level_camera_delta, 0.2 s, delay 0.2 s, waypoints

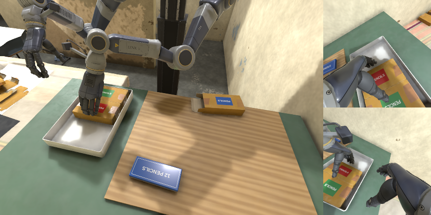R -413 362 540, 26 97 -6, -21 0 -98, 92, tips 14 -7 124, 21 100 126, 4 100 126, -13 100 122, -28 100 104. L -267 455 459, -15 94 31, 23 -27 93, 96, tips 15 12 123, 21 -106 124, 4 -106 125, -13 -107 121, -28 -105 102. Base. Camera 547, 2 74 68, 100 -3 0

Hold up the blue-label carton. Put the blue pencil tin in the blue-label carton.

R571511436500500500499t500500500m500499500r500500500l500500500 L573472504499500500500t500500500i500500500m500500500r500500500l500500500 B500500500
